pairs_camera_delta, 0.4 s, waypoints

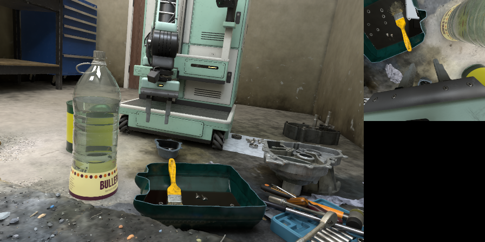R -76 -6 792, -12 97 22, -99 -10 -6, 46. Camera 390, 11 -97 -22

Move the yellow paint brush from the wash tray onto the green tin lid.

position x=+57 y=+100 z=-70 rotation rx=+0.0 ry=-5.6 rz=-1.3
